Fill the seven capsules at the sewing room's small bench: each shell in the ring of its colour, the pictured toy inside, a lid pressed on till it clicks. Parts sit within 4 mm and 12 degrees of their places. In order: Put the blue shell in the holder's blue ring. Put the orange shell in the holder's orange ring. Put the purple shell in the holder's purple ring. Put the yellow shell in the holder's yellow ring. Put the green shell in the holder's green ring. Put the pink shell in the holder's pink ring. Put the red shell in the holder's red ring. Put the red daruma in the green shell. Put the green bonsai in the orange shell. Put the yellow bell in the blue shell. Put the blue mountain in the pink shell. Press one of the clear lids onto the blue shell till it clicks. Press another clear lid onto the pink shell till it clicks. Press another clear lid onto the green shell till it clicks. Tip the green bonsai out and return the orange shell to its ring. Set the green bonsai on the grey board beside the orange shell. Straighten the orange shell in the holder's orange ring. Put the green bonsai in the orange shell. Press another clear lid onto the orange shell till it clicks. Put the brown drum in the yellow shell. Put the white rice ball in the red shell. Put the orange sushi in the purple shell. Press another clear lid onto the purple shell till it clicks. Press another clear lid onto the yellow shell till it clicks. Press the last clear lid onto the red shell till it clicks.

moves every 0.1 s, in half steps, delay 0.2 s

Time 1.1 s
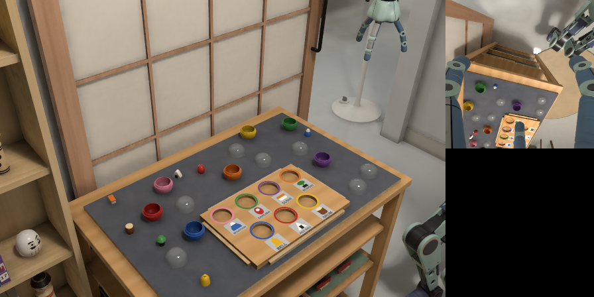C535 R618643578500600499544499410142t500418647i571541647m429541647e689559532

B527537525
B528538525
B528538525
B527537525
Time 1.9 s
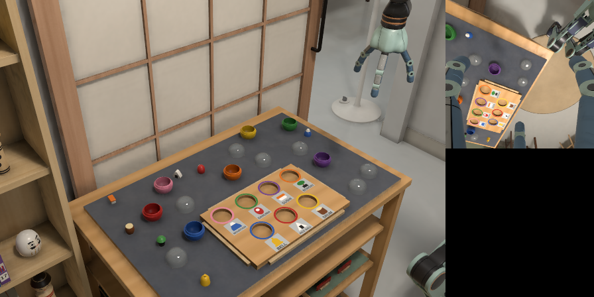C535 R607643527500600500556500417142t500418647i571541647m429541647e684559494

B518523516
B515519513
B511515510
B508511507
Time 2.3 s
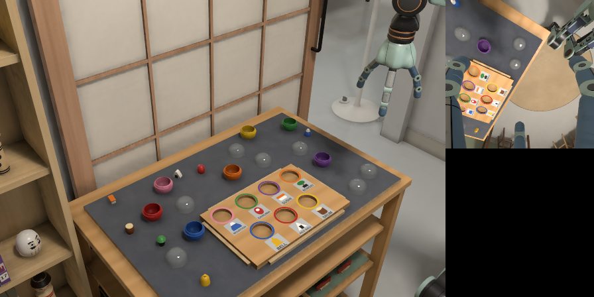C535 R604643504500600500561500421142t500418647i571541647m429541647e684559474

B504505504
B503501501
B507499500
B516498500
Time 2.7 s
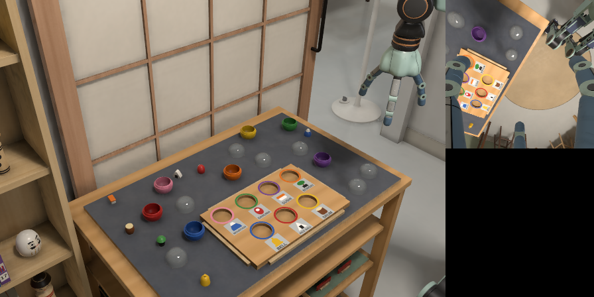C535 R604643497500600500563500422142t500418647i571541647m429541647e684559470

B526498500
B535497500
B542496500
B549495500
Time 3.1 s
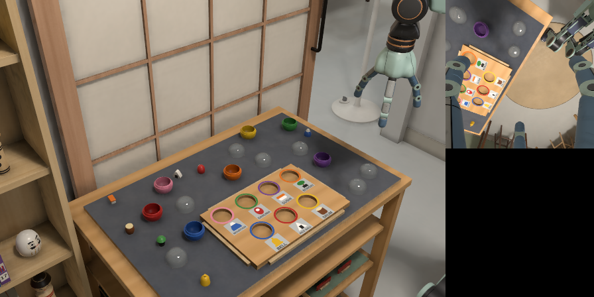C535 R597643493500600499563500422142t500418647i571541647m429541647e675559465

B554495500
B559494500
B564494499
B567493499
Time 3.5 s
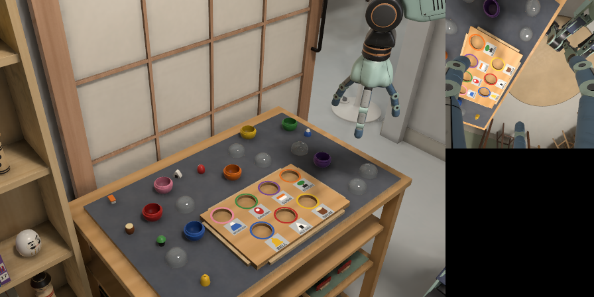C535 R579643481500600500563499422142t500418647i571541647m429541647e655559452

B569493500
B569493500
B568493500
B567493500
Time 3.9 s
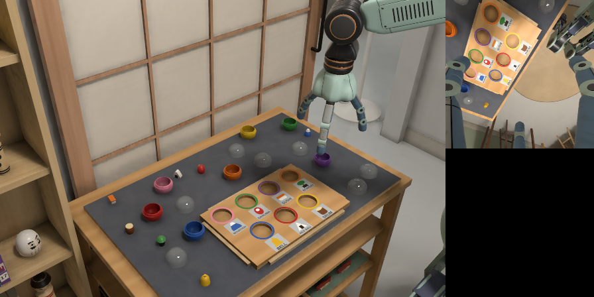C535 R557643467500600500563500422142t500418647i571541647m429541647e637559440

B564494500
B561494500
B556494500
B551495499
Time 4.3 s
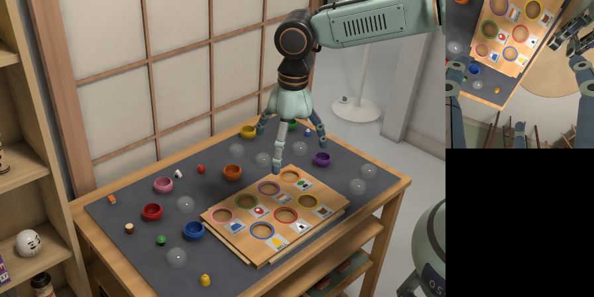C535 R529643449500600500563499422142t500418647i571541647m429541647e606559420

B544496499
B537497500
B529497500
B521498500
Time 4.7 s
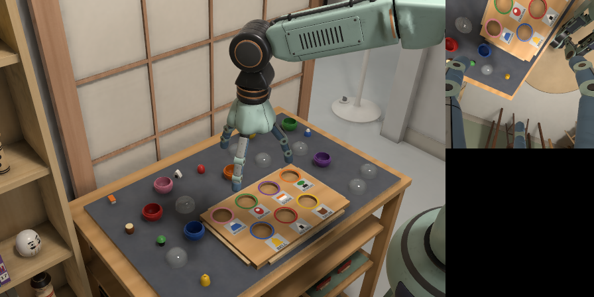C535 R512643438500600500563499422142t500418647i571541647m429541647e592559411

B512499500
hold
hold
hold
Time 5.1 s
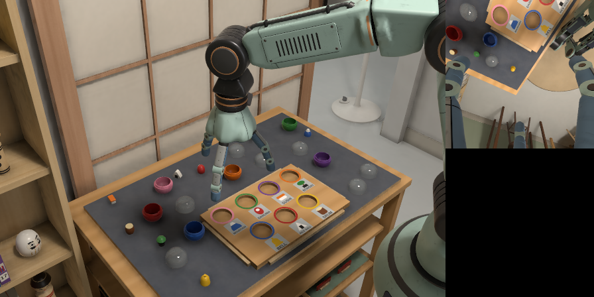C535 R504643433501600500563499422142t500418647i571541647m429541647e584559406

hold
hold
hold
hold
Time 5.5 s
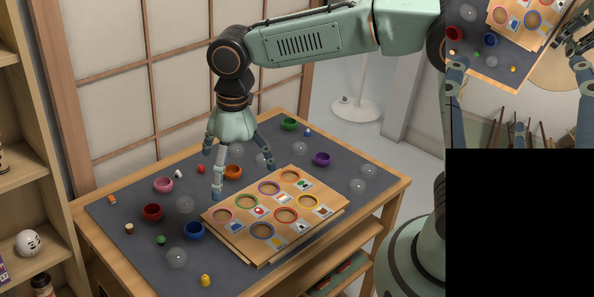C535 R505643433500600500563500422142t500418647i571541647m429541647e584559406

R492520507t500508500i493496500m507496500
R483544517500502500500t500512500i490494500m510494500
R474562524500514500500t500511500i490495500m510495500
R471568527501526502500t500508499i491495499m509495499
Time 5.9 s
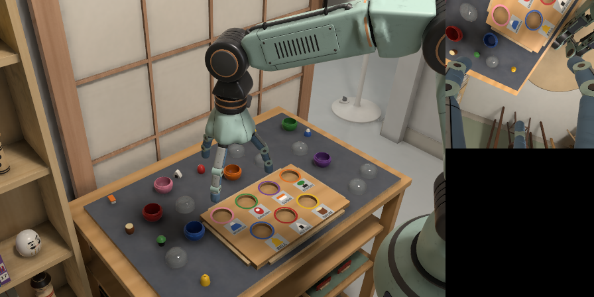C535 R503647435500600500562499422132t500426647i564537647m436537647e581560407

R471570527501534502500t500506500i491495500m509495500
R471568527500536500500t500505500i491494500m509494500
R471566527500538500500t500506500i490494500m510494500
R473564526501538502500t500507500i490494500m510494500
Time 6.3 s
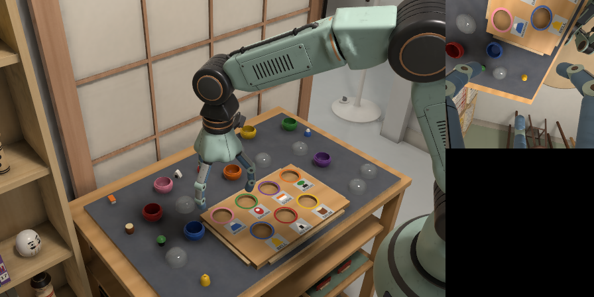C535 R497660440500600500546500411111t500435647i554531647m446531647e573564410

R475564526501538502500t500508500i490494500m510494500
R475564526501538502500t500508500i490494500m510494500
R473564524500536500500t500508500i491495500m509495500
R473564524500536500500t500508500i496498500m504498500
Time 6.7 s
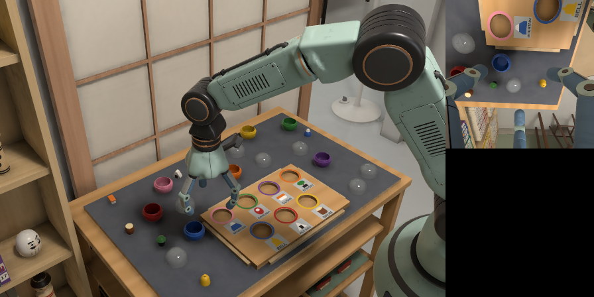C535 R491677446500600500514500401083t500445647i541523647m459523647e561572416

R473566526501536502500t500508500i497498500m503498500
R475566526501532502500t500501500
R478556521500524500500t500503499i492496498m508496498
R482542515500516500500t500505500i499500500m501500500
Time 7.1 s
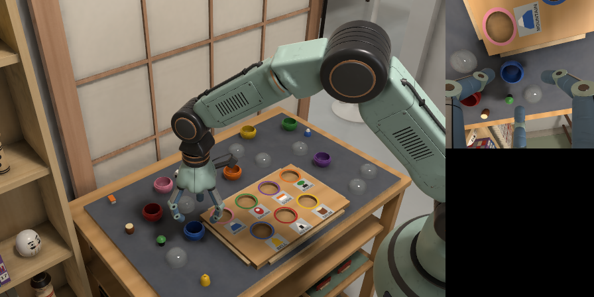C535 R485691452500600500488500401070t500453647i536520647m464520647e551580421

R490524508t500505500
Rt500505501
Rt500502499i497498499m503498499
Rt500502500i501500500m499500500
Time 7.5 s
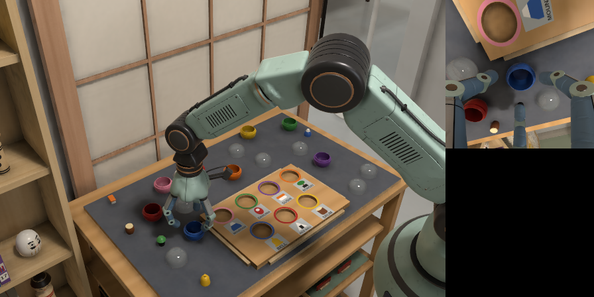C535 R482697454501600500481500402064t500458647i534520647m466520647e547585423

R500502500i501500500m499500500
R504520501
R506536500
R504538499
R502530499501500502500
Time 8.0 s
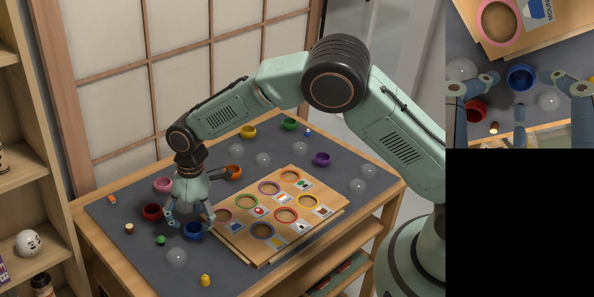C535 R483700454500600500481500402063t500460647i534519647m466519647e546586424

R500518500
hold
R500500500
hold
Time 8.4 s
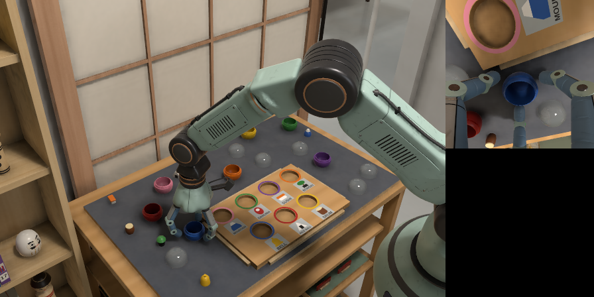C535 R483705454500600500481500402063t500460647i534519647m466519647e544588424

Rt500505500i496498500m504498500
hold
Rt500505500i496498500m504498500
Rt500505500i496498500m504498500
Rt500505500i496498500m504498500
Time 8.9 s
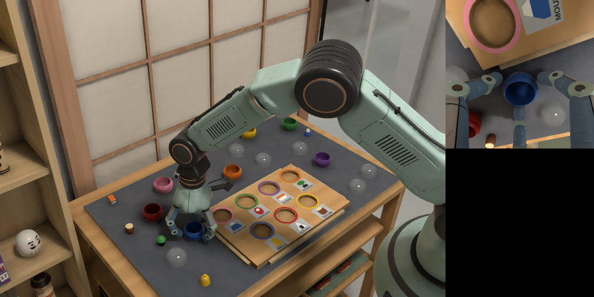C535 R483705454500600500481500402055t500465647i531518647m469518647e544588424

Rt500505500i496498500m504498500
Rt500502500i496498500m504498500
Rt500503499i496498499m504498499
Rt500506498i492495497m508495497
Rt500509497i489493496m511493496
R500498500
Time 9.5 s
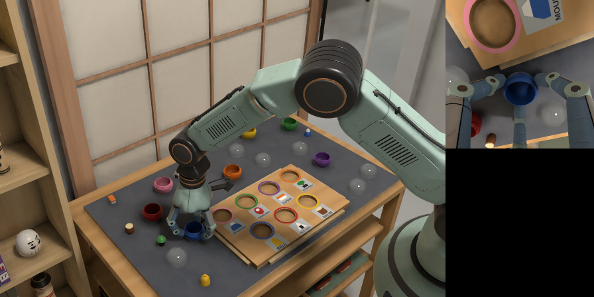C535 R483705454500600500481500402047t500469647i528516647m472516647e544588424

R500486500
R503472501
R511460500500506500500m511495496
R522456501499514498500
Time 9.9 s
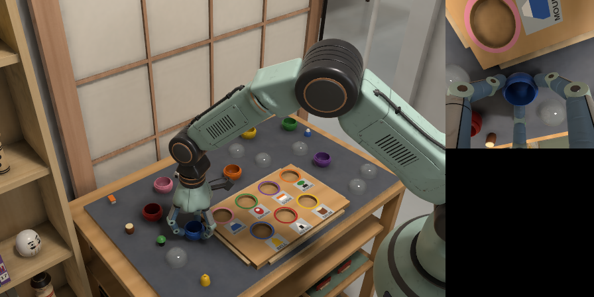C535 R483703454500600500481500402045t500470646i527515646m473515646e546586424

R532462500499524498500
R536472500500532500500
R539484501500536500500
R541490503500536500500
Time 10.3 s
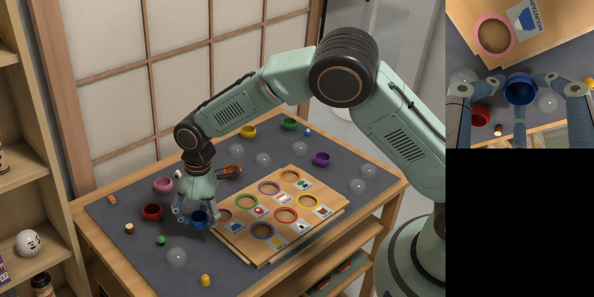C535 R489695454500600500468500405045t500470646i527515646m474515646e552579422

R540494501500536500500
R540496501500536500500
R539498501499534498500m509494497
R539498501499534498500
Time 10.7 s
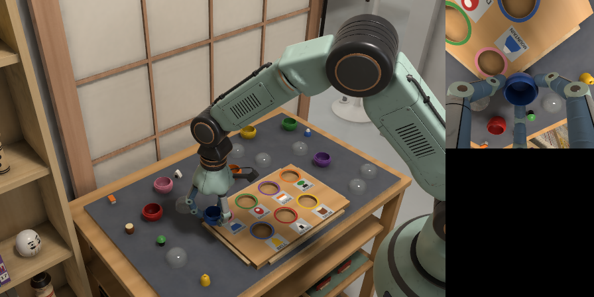C535 R497692454499600500443500418045t500470646i527515646m474516646e557574421

R539500501499536498500
R539500501500536500500
R539500501500536500500
R539500501500534500500
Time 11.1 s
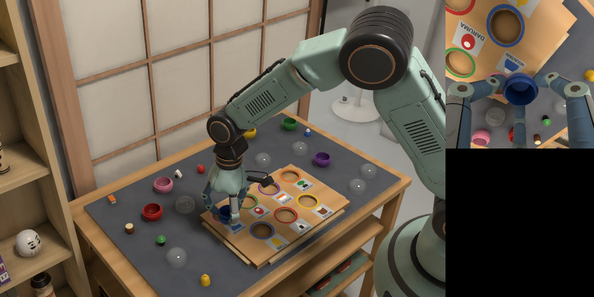C535 R505692454500600500426500433045t500470646i527515646m473515646e561572420

R540502501499534498500
R540502501499536498500
R543502502500536500500
R545504501502534499500
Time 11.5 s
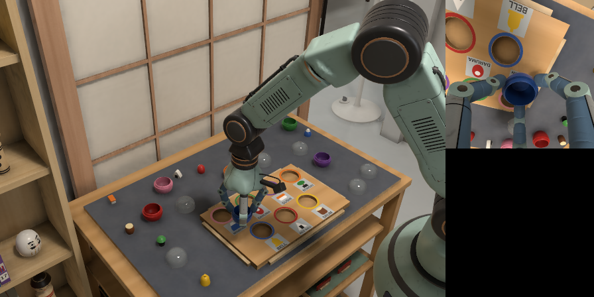C535 R515692455500600500409500458045t500470646i527515646m473515646e566568419

R540508501502528499500
R534512501500522500500
R520508502
hold
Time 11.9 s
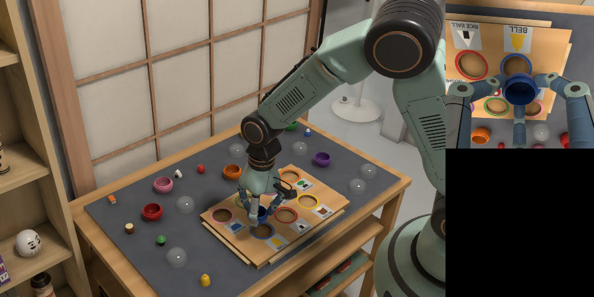C535 R523693455500600501402500479045t500470646i527515646m473515646e569566418

R500502500499500498500
hold
R500500500500500500500
R499500498
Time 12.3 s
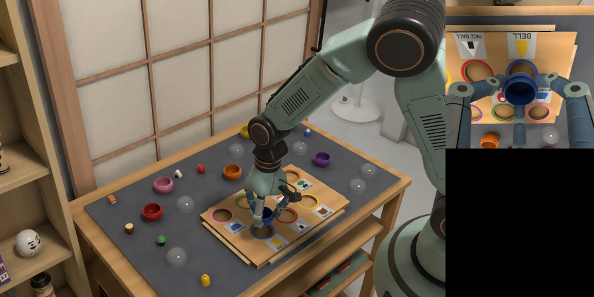C535 R526695455501600500401501484045t500470646i527515646m473515646e569566419

R499512496
R498526494
R497532497
R499534498
